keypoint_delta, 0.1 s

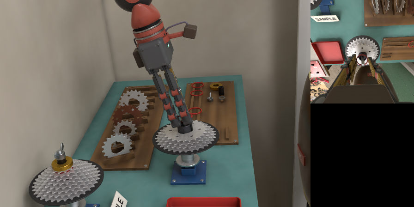R 7 418 825, 24 97 -3, 13 0 99, 40. Base. Camera 577, -5 43 90, 99 12 0

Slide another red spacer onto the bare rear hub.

R501504500499500506497500494
